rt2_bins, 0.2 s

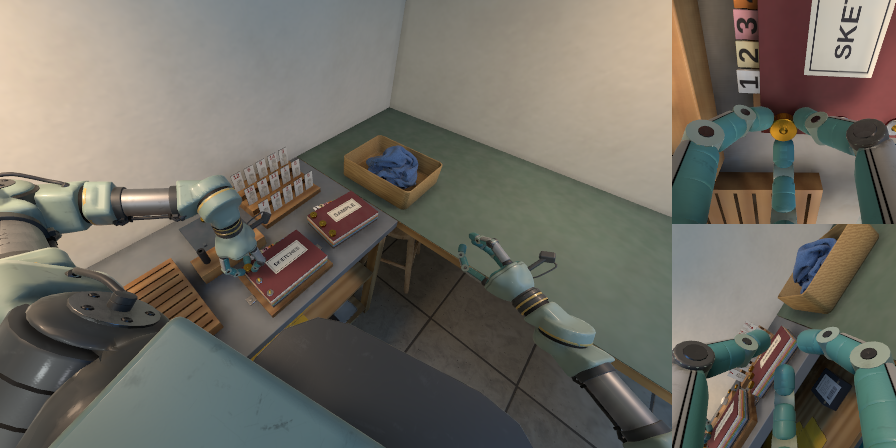R 587 -79 141, 64 77 -2, 6 -8 -99, 26, tips 0 -21 146, 18 10 146, -18 11 146. L 308 411 69, -1 -1 -100, 27 -96 1, 19, tips 0 17 147, 16 -9 147, -15 -9 147. Base. Head 28 48. Camera 94 38 646, 59 31 -75, 46 -89 0

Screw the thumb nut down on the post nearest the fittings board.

0 128 128 128 128 128 128 208 128 128 128 128 128 128 128 128 128 128 128 128 128 128 128 252 128 117 122 113 136 118 142 136 119 128 128 128 128 128
